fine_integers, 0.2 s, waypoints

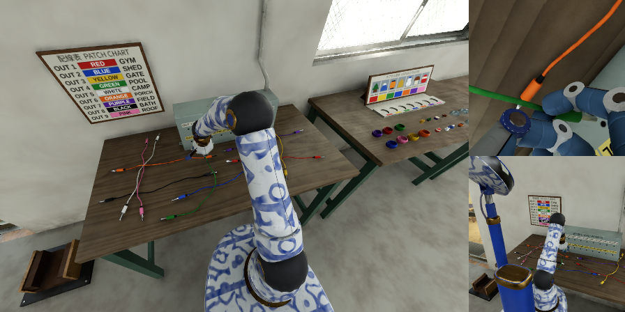R 623 104 57, 39 3 -92, 92 6 39, 14, tips 0 28 101, 8 0 130, -8 0 130. Base. Camera 15 128 705, 63 -19 -75, -29 -96 0
62328,10416,5658,19460,20698,4178,1386,0,2819,10080,824,-3,13005,-836,-5,13007,0,0,0

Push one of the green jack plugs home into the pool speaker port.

65467,9658,5384,19893,20511,3792,74,0,2849,10131,-371,-84,12251,357,-23,12206,-12,13,-6
